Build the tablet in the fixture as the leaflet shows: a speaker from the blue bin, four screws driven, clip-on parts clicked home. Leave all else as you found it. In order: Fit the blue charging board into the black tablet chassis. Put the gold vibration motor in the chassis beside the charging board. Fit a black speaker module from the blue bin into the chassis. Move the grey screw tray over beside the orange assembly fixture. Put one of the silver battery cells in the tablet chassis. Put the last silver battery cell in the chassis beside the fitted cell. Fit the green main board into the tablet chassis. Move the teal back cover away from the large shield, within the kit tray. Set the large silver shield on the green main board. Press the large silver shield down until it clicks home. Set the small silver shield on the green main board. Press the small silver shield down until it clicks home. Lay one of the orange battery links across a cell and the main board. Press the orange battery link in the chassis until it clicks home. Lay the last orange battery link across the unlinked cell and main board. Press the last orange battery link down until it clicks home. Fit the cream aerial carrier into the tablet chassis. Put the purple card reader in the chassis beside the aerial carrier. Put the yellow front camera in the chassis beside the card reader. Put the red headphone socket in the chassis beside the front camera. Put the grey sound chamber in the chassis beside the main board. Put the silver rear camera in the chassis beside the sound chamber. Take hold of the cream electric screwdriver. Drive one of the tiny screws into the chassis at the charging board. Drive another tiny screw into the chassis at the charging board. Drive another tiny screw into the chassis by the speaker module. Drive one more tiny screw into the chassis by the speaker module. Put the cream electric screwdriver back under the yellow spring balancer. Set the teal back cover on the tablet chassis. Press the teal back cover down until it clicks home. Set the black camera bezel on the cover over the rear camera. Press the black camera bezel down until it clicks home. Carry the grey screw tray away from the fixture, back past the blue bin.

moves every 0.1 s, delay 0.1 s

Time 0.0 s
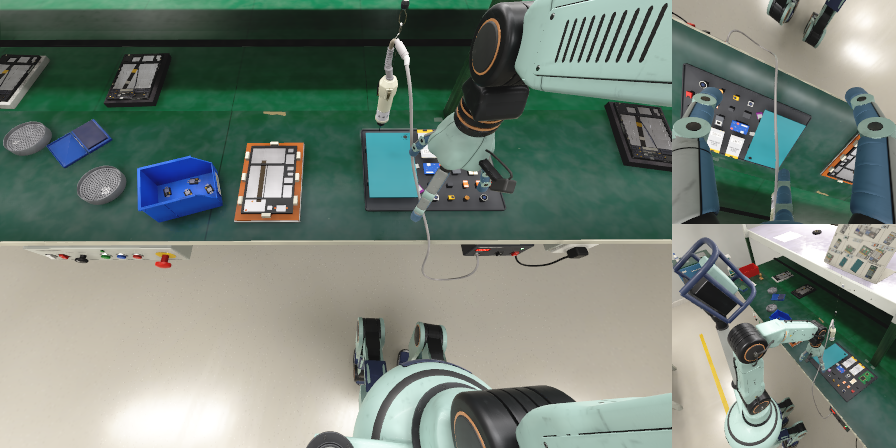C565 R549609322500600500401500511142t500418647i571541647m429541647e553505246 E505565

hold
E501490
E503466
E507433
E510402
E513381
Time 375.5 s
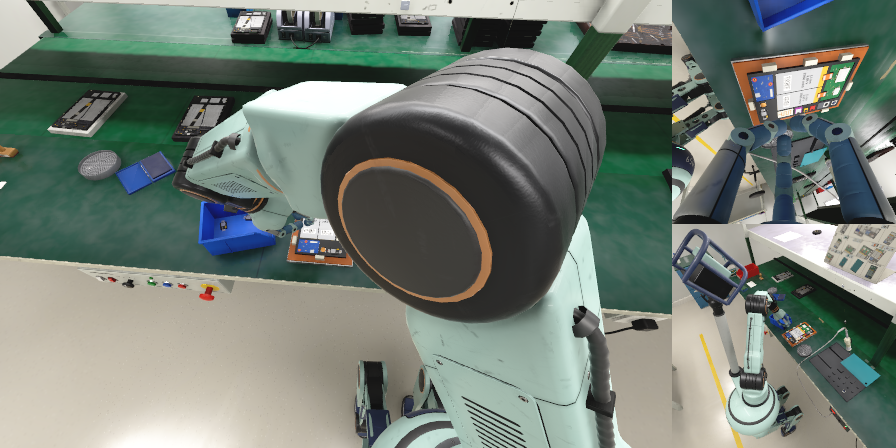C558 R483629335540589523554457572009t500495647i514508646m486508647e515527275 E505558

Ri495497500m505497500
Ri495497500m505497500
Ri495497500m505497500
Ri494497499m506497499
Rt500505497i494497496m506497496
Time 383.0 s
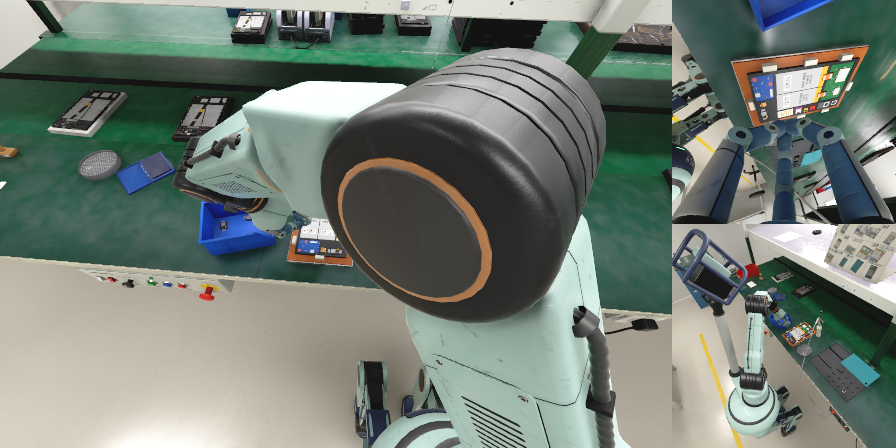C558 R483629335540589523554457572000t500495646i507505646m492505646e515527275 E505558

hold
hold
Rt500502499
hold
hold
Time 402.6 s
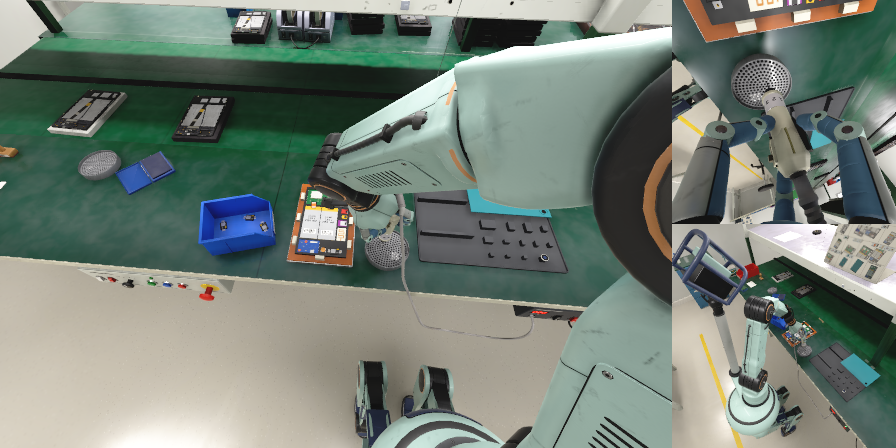C558 R531628333543588520560455567031t500480645i520513645m478514645e540515267 E505558

R500504500t498529483
Rt498529483
R499501501t498529483i466479474m541473460
Rt498529483
R499500501t498529483m541473461
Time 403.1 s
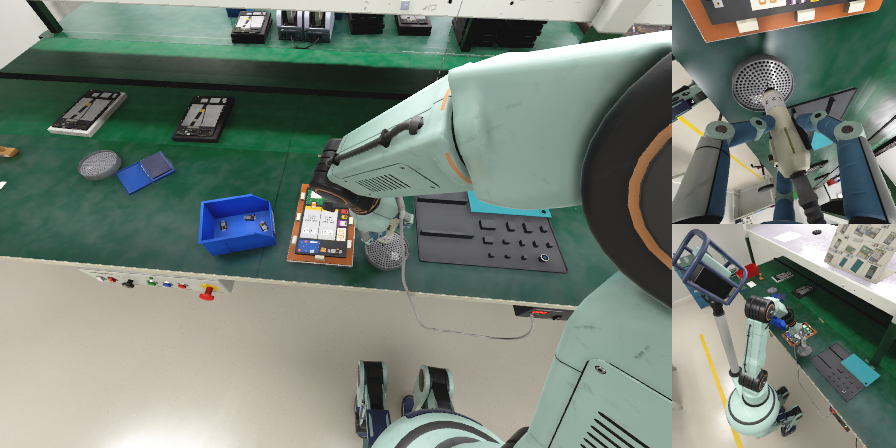C558 R531630332543588520560456567031t500480645i520512645m478514645e539515268 E505558

R500500502t498529483
R500500502t498529483
R500500502t498529483
Rt498529483
R501500501t498529483
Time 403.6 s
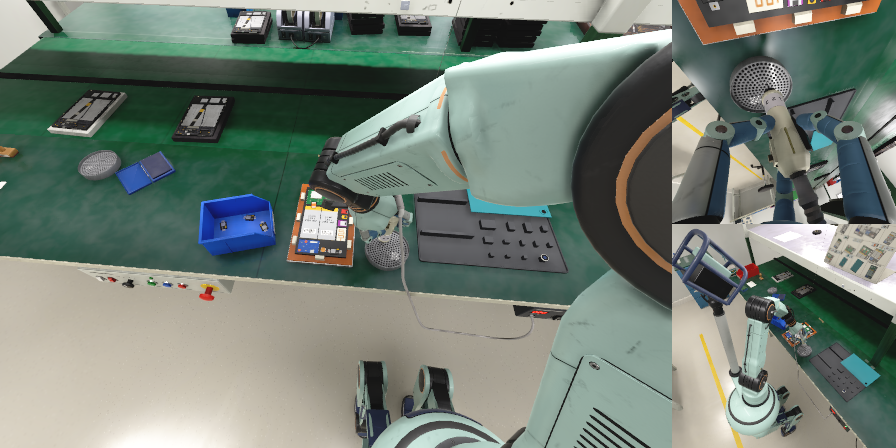C558 R531630333543588520560456567031t500480645i520512645m478514645e539516268 E505558

R501500501t498529483
R501500501t498529483
R501500501t498529483
R501500501t498529483i466479475
R501500501t498529483
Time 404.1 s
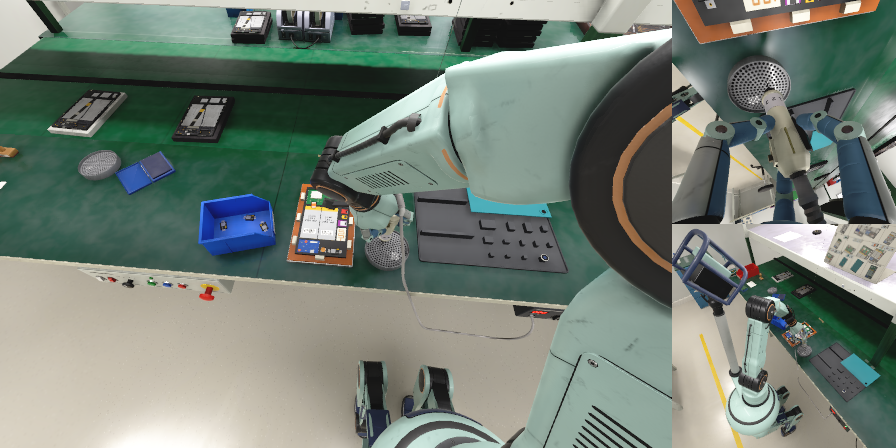C558 R531630334543588520560455567031t500480645i520512645m478514645e539516268 E505558

R501499501t498529483
R501499501t498529483
R501500500t498529483
R501500500t498529483
R501500500t498529483
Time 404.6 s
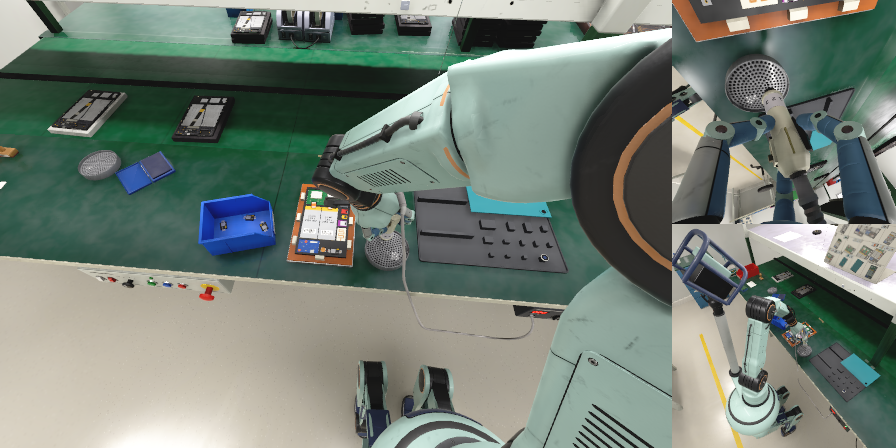C558 R532630335543588520560456567031t500480645i520513645m478514645e539516269 E505558

R501499500t498529483
R500498500t498529483
R500496500t498529483
R500495500t498529483i467479475
R500496499t498529483m540472460
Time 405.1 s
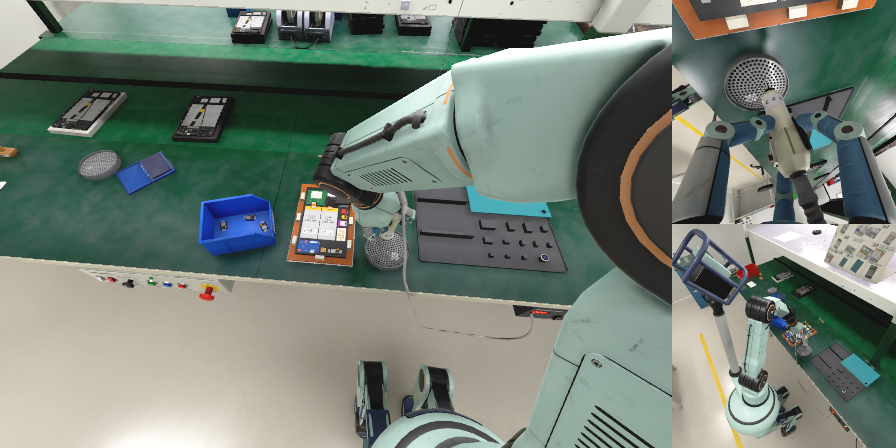C558 R532629335543588520560455567031t500480645i520513645m478514645e540516268 E505558

Rt498529483
R499500500t498529483
Rt498529483m540473461
Rt498529483
Rt498529483i467480476
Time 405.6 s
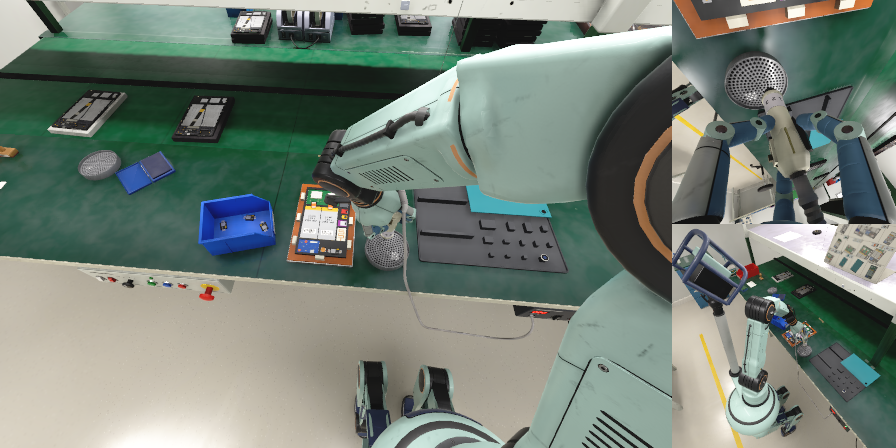C558 R532628335543588520560455567031t500480645i520512645m478513645e540515267 E505558

Rt498529483
Rt498529483
Rt498529483
R497502502t498529483
R495504503t498529483
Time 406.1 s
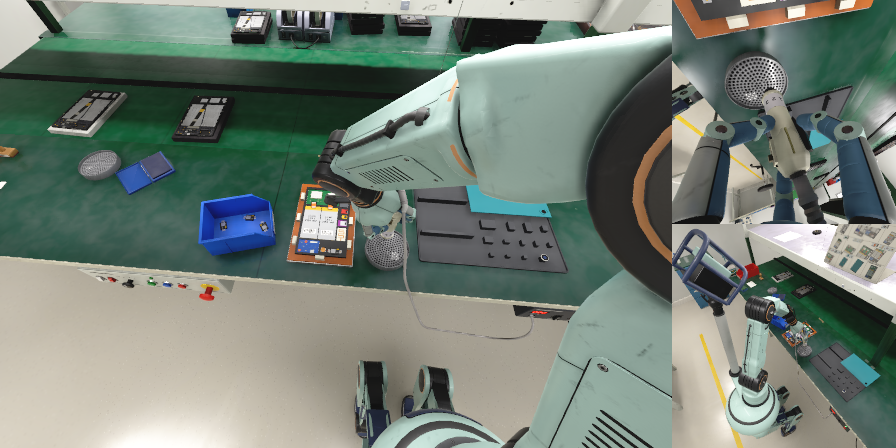C558 R532628335543588520560456567031t500480645i520513645m478513645e540515267 E505558

R496504502t498529483
R499503501t498529483
Rt498529483
R501501499t498529483
Rt498529483
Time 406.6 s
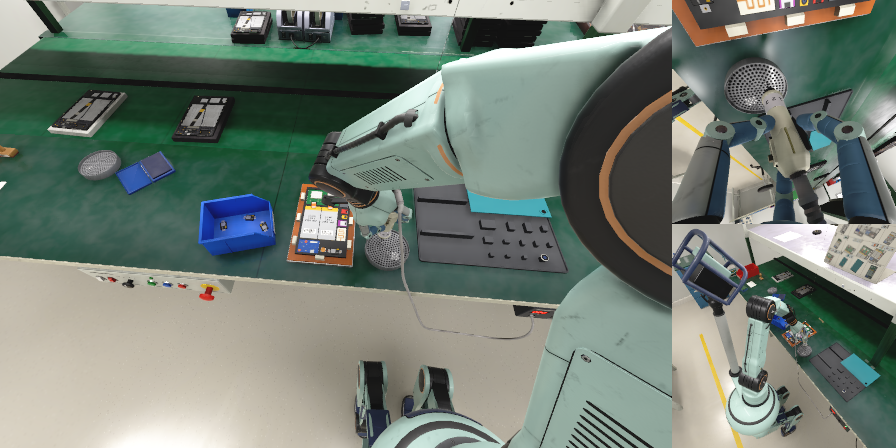C558 R531630336543588520560456567031t500480645i520513645m478513645e539516269 E505558

R501500499t498529483
R501500499t498529483
R501500499t498529483
R501500499t498529483
R500500498t498529483
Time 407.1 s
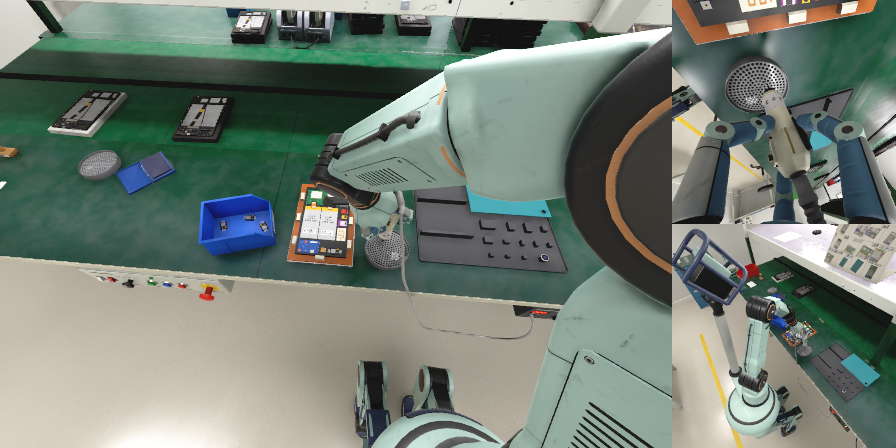C558 R531630335543588520560456567031t500480645i520513645m478513645e539516269 E505558

R500500498t498529483
R500500498t498529483
Rt498529483
R499500499t498529483
R498500499t498529483
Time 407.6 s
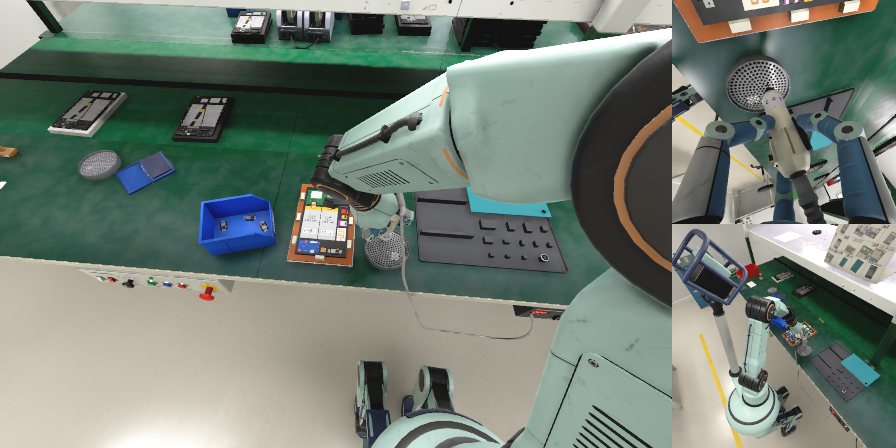C558 R531630334543588520560455567031t500480645i520513645m478513645e539516268 E505558

Rt498529483
R499499499t498529483
R500498499t498529483i468480477
R501496499t498529483
R501495500t498529483m540472460
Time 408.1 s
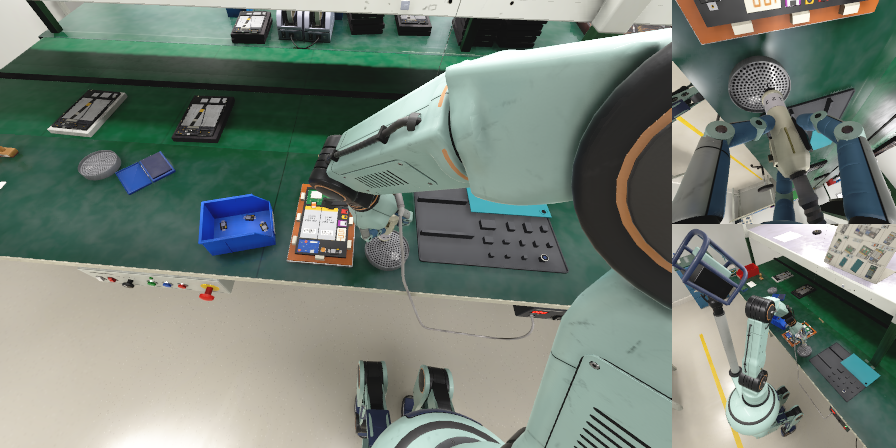C558 R531629334543588520560455567031t500480645i520513645m478513645e539516268 E505558

Rt498529483
R500499500t498529483m540472461
Rt498529483
Rt498529483
Rt498529483
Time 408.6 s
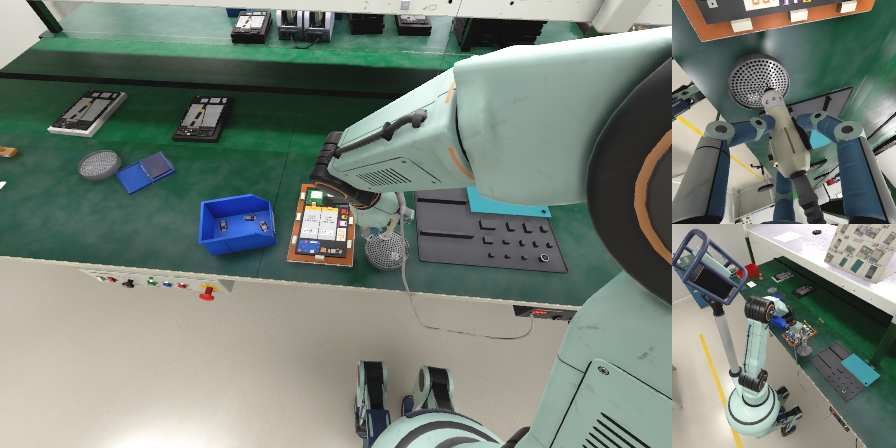C558 R531628334543588520560455567031t500480645i520513645m477513645e540515267 E505558

Rt498529483
Rt498529483
Rt498529483
Rt498529483
R498499499501494498500t498529483
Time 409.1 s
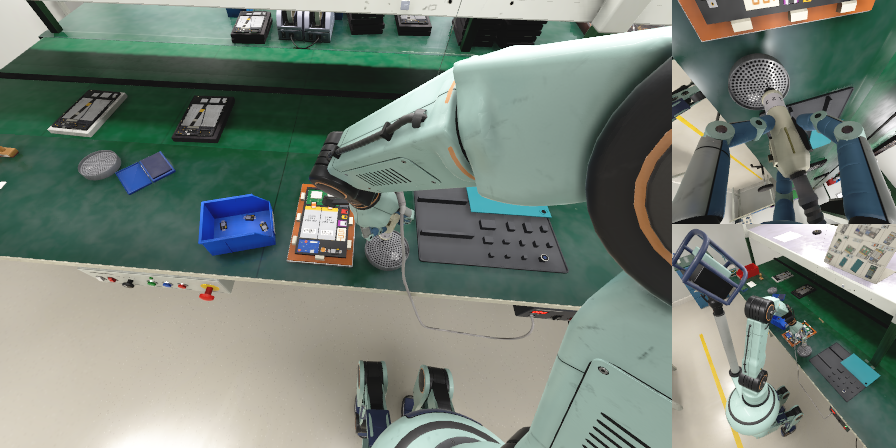C558 R531628334543588520560455567031t500480645i520513645m477513645e539515267 E505558

R496498498501487496500t498529483
R495498497501484495500t498529483
R495499497501484495500t498529483
R495500497501484495500t498529483
R494501496501484494500t498529483
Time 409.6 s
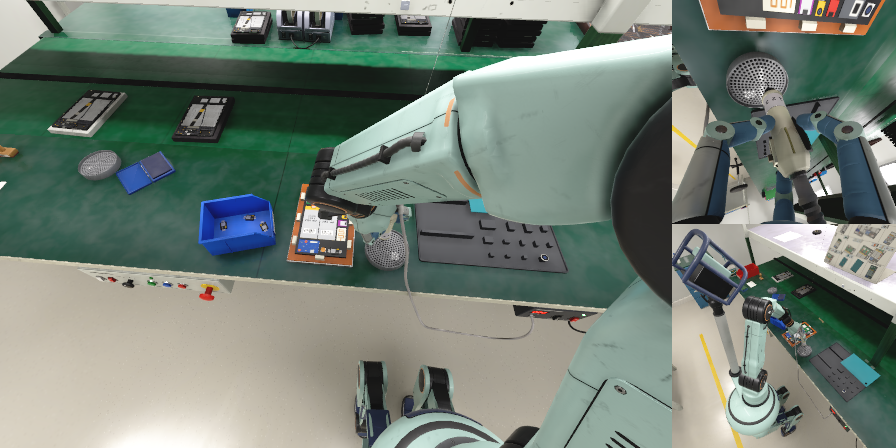C558 R529627333543585530541452577031t500480645i520513645m477513645e540514265 E505558

R494502496501484493500t498529483
R494502496501484493500t498529483
R494502496501484493500t498529483
R494502496500484492500t498529483
R494502496500484492500t498529483m540473461
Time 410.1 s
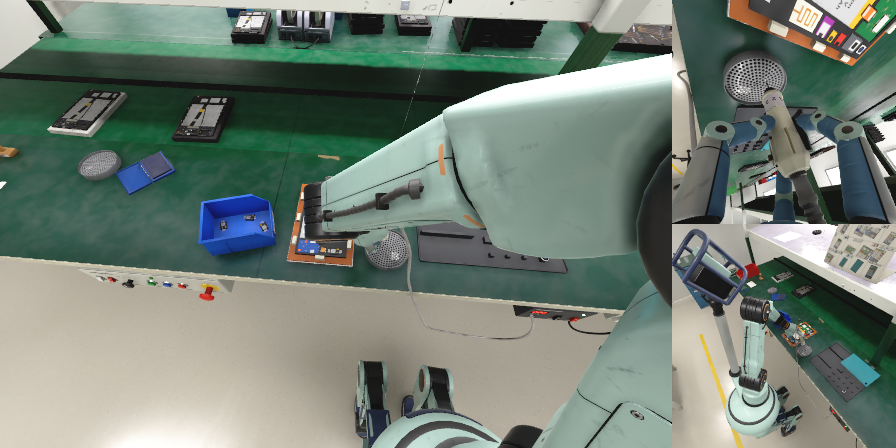C558 R526628332542580544510448585031t500480645i520513645m477513645e539513262 E505558

R494502496500485492500t498529483i469479477
R493502496499485491500t498529483
R493503497499484490500t498529483
R493503497499484490500t498529483
R494503496498485490500t498530483
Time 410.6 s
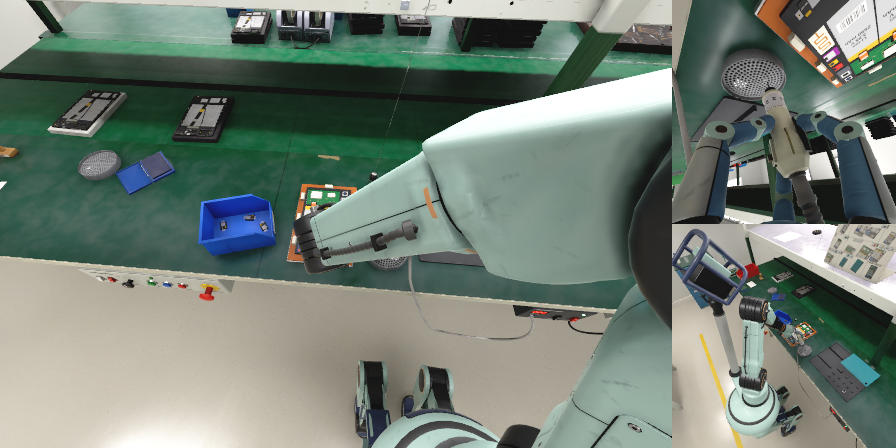C558 R522629330539574554476451584031t500480645i520513645m477513645e537513262 E505558

R494504496498486489500t498530483
R493504496497485489500t498529483
R493504496497485489500t498529483i470479478
R493504497497486489500t498529483
R493504497497486488500t498530483
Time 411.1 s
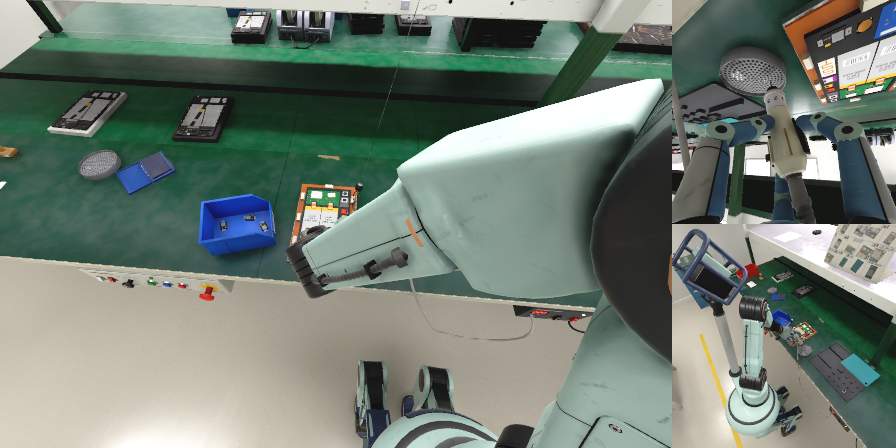C558 R519631328536571561446463575031t500480645i519513644m476512645e535514263 E505558

R493505497496486487500t498530482i471478479
R494505496495487487500t498530483i472478480
R493505497495487487500t498530482
R493505497496488488500t498530482
R493506497497490487500t498531482m542476460
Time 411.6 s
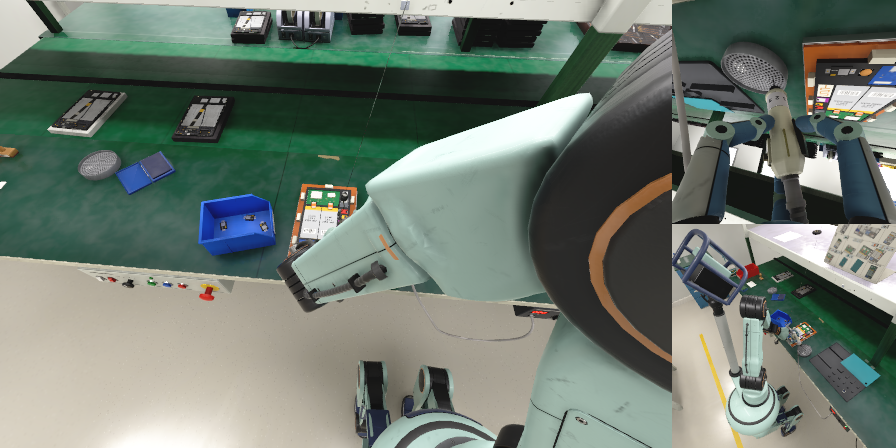C558 R515634327535569563422484561030t500480645i518513643m476511645e531515264 E505558

R493506497500494488500t498531482
R492507497503498489500t498531482i473478480
R492508497504500490500t498530482
R493509497504500490500t498530482
R493509497504500490500t498530482
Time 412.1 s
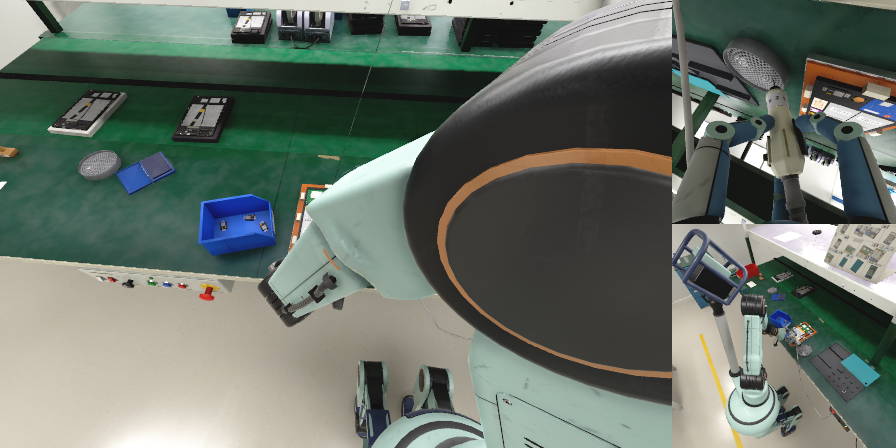C558 R512637326542563566415501553030t500480645i518512643m476511645e521520268 E505558

R494510497504500490500t498531481m543477460
R496507498t498531481
R499504500501500497500t498531481
Rt498531482i473478481
R500502500t498531481
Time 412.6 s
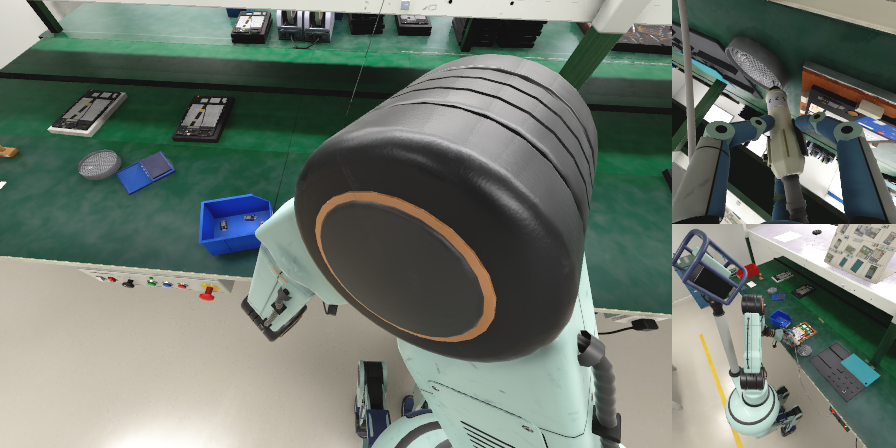C558 R509639325550553569416510553030t500480645i519512643m476512645e512527271 E505558

Rt498531481
Rt498531481
Rt498531481
Rt498531481
Rt497531481
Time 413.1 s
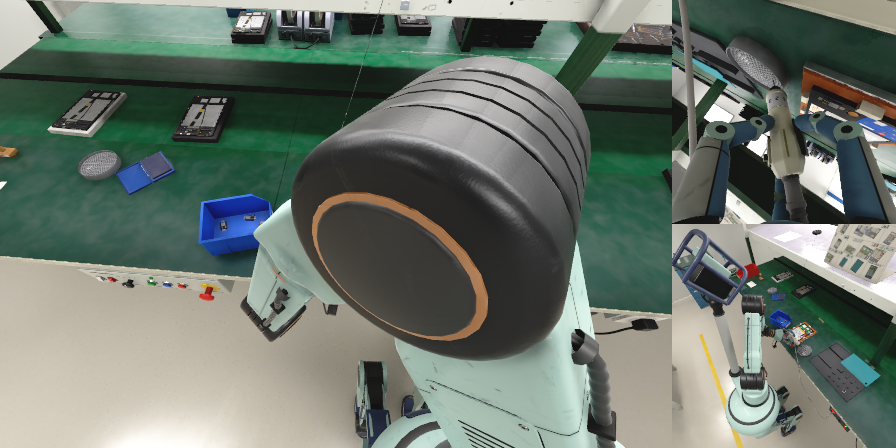C558 R509639325550553569416510553030t500480645i519511644m476512645e512527271 E505558

Rt497531481
Rt497531481
R500501500501500499500t497531481
R501500500501500498500t497531481
R501500500501500497500t497531481
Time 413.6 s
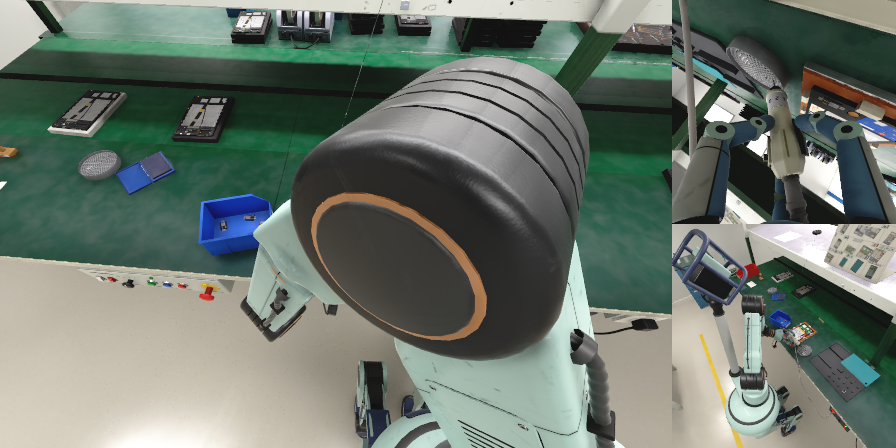C558 R509639325550553569416510553030t500480645i519511644m476512645e511527272 E505558

R501501500501500496500t497531481
R500502499502500495500t497531481i472479481
R500503499502500494500t497531481
R500504500502500494500t497531481
R500504500502500494500t497531481
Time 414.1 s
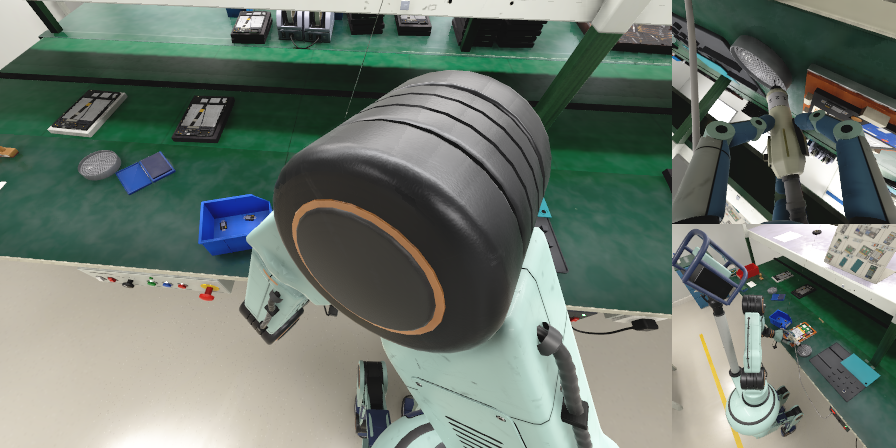C558 R510640325553549569417514554030t500480645i520511644m477513645e509529273 E505558

R500503499502500495500t498531481i471480481
R501503499502500495500t498531481
R501503500502500496500t498531481i471481481
R500503500502500496500t498530481
Rt498530481
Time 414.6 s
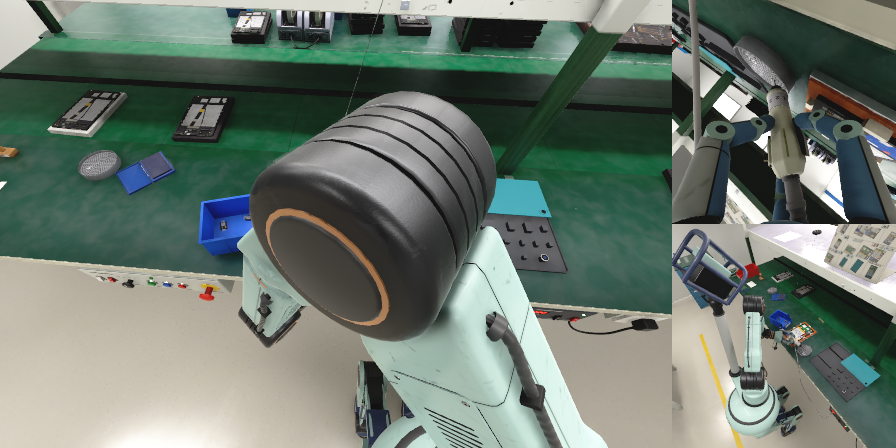C558 R510641325556544570418518554030t500480645i520510644m477513645e505533274 E505558

Rt498530481
Rt498530481
Rt498530482
Rt498530482
Rt498530482
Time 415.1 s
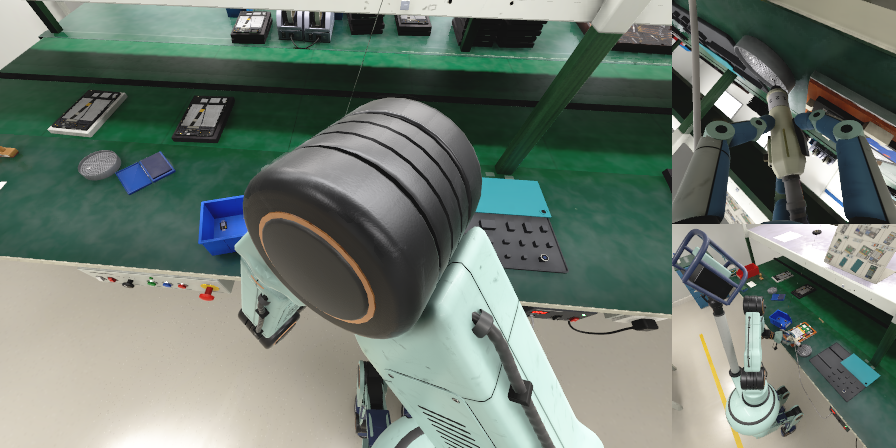C558 R510642325557543570418519554030t500480645i520510644m477513645e504534275 E505558

Rt498530482i471482482
Rt498530482
Rt498530482
Rt498530482
Rt498530482
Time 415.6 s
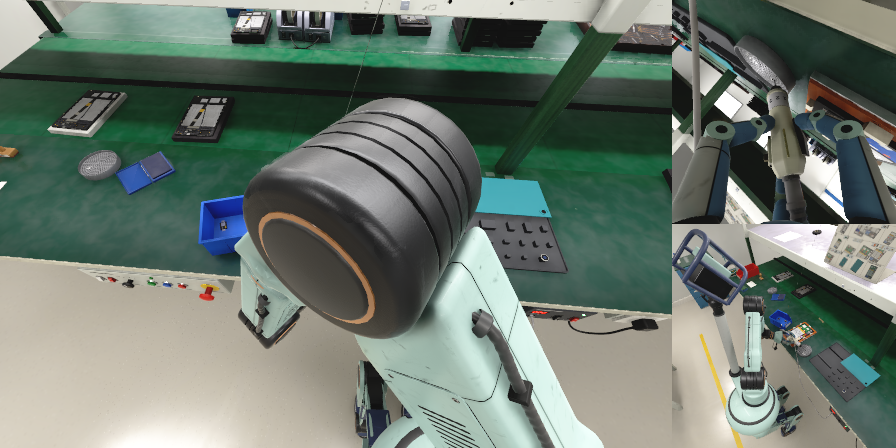C558 R510642325557543570418519554030t500480645i520511644m477513645e504534275 E505558

R501500500t498530482
Rt498530482
R501499500t498530482
R501499500t498530482
R501500500t498530482i471482482
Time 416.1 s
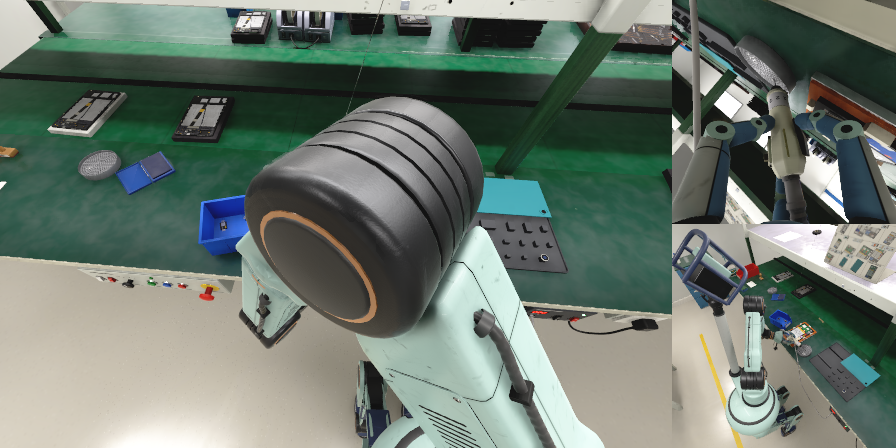C558 R511642325557543570418519554030t500480645i520511644m477513645e505533275 E505558

R501500500t498530482
R501500500t498530482
Rt498530482
R500500500t498530482i471483482m541474460
Rt498530482
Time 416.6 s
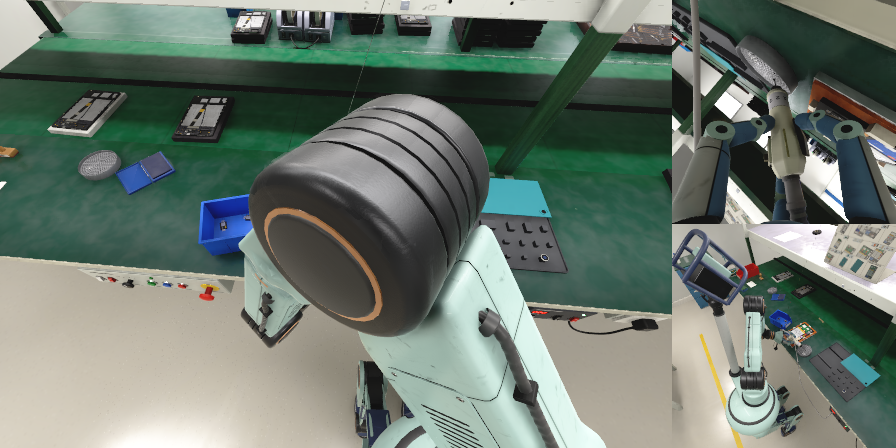C558 R511642325557543570418519554030t500480645i520511644m477513645e505533275 E505558

R500499500t498530482
R499498500t498530482
R499497500t498530482
R500497499t498530482
R500498499t498530482
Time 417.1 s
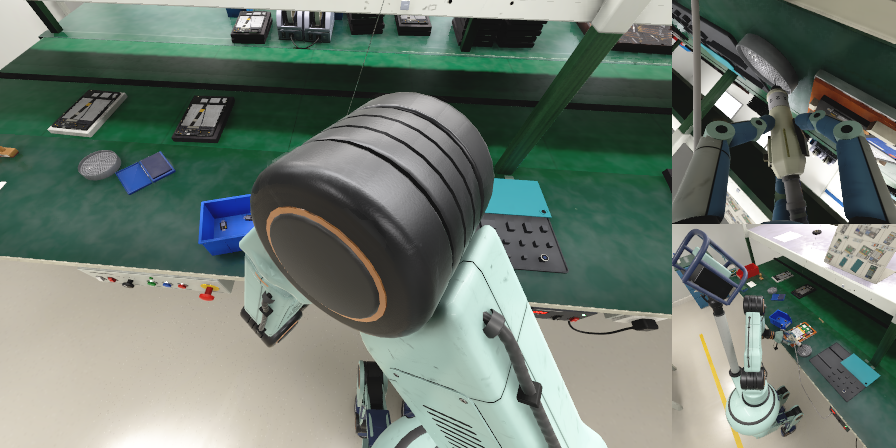C558 R511641325557543570418519554030t500480645i520511644m477512645e506533274 E505558

Rt498530482i471483482
Rt498530482
Rt498530482
Rt498530482
Rt498530482
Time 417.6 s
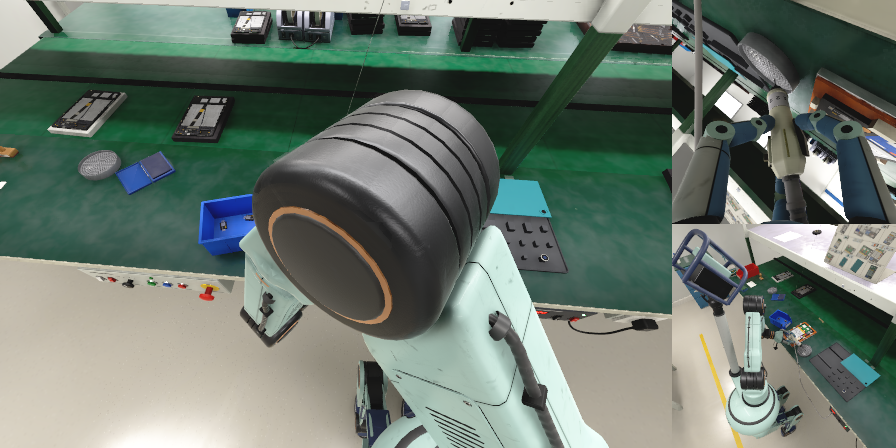C558 R511640325557543570418519554030t500480645i520511644m477512645e506532274 E505558

Rt498530482
Rt498530482
R500499500500500499500t498530482
R503492501498500504500t498530482
R506485503496500509500t498530482m541475460
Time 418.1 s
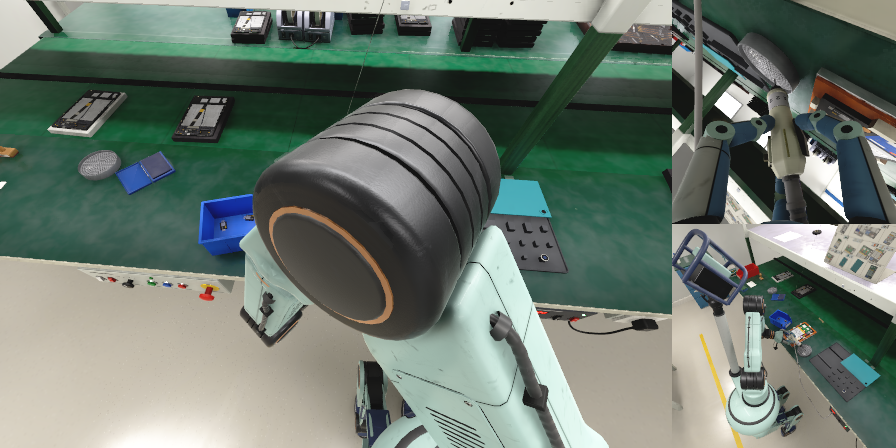C558 R512640325557544570418519554030t500480645i520511644m477512645e506532274 E505558

R507483504495500511500t498530482
R507484504495500510500t498530482
R507484504496501511500t498530482
R508484504497503512500t498530482
R508486503501507512500t498530482
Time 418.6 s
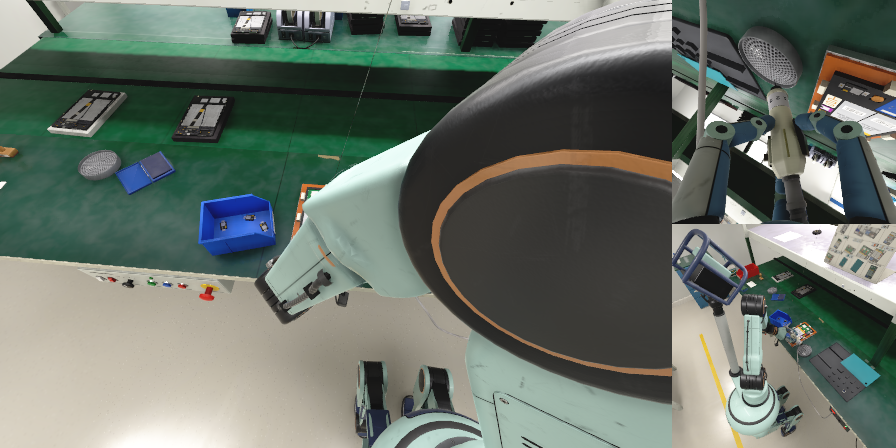C558 R515632327546561565416506554030t500480645i520511644m477512645e524519267 E505558

R507487502505511513500t498530482
R506488502506514514500t498530482
R506488503506515514500t498530482
R507489503506516513500t498530482
R506490503505516512500t498530482
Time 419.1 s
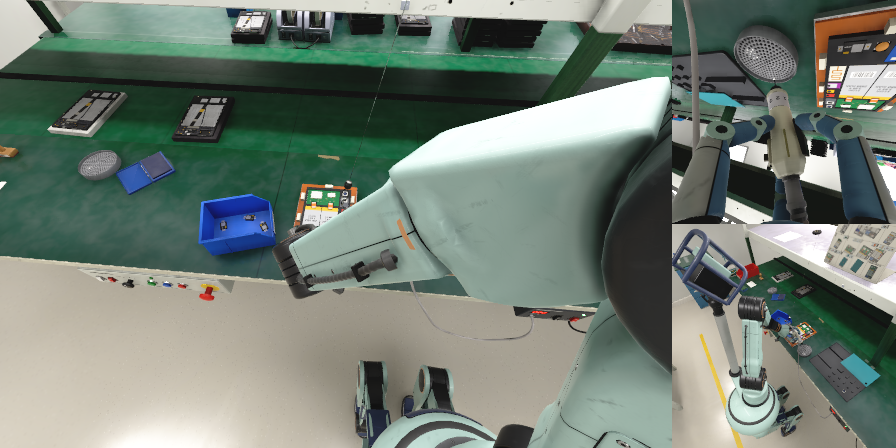C558 R519626328541569560431480570030t500480645i520511644m477512645e535513261 E505558

R505492503504516511500t498530482
R505493503504517511500t498530482
R505495503503518511500t498530482
R504496503503518510500t498530482
R504497503502517509500t498530482i470484483
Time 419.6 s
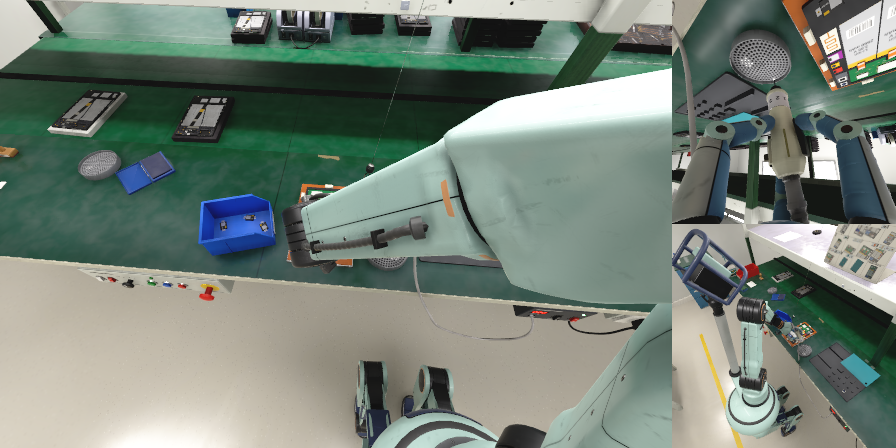C558 R522622330542574552464462585030t500480645i520511644m477513645e539511259 E505558

R503497503501518509500t498530482
R503497504501519509500t498530482i470484482
R502498504501519508500t498530482
R502498504500519507500t498530482
R502499503499518507500t498530482
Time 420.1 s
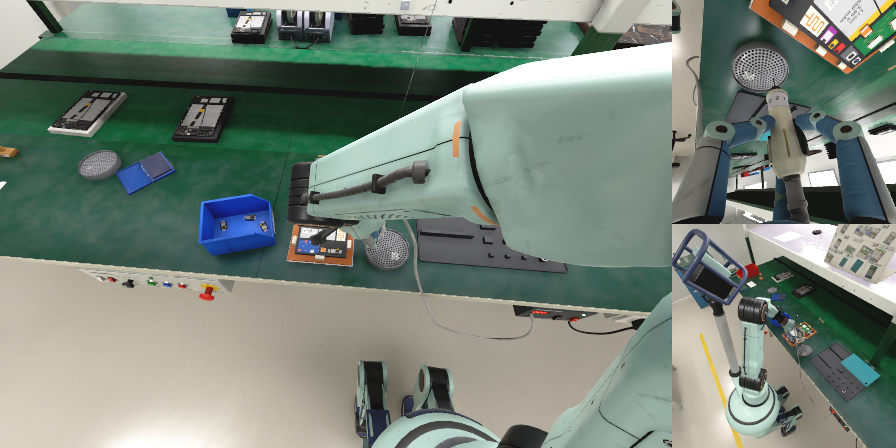C558 R524621331544581538502457590030t500480645i520511645m477513645e540512260 E505558

R501499503499519506500t498530482
R500499504499519505500t498530482
R499499505499520505500t498529482
R500499504498519504500t498529482
R498499504498519503500t498529482
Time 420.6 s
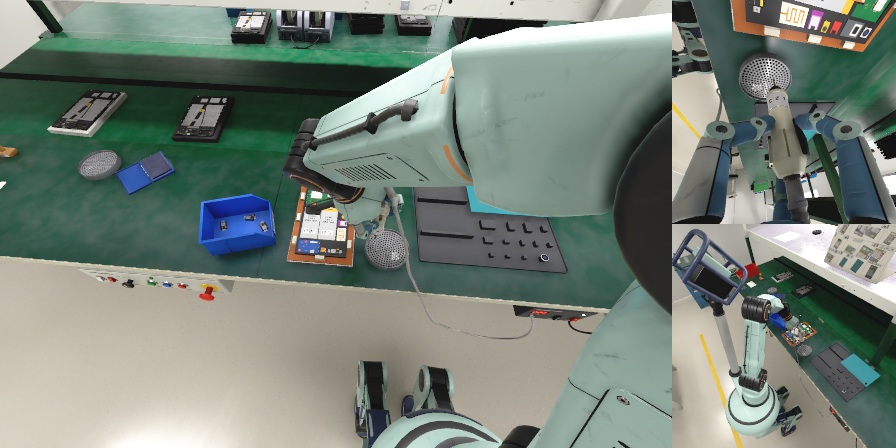C558 R524620333545587520539461584030t500480645i520511645m477513645e539514265 E505558

R497500503498517501500t498529482
R498500502499511500500t498529482
Rt498529482
Rt498529483
Rt498529483
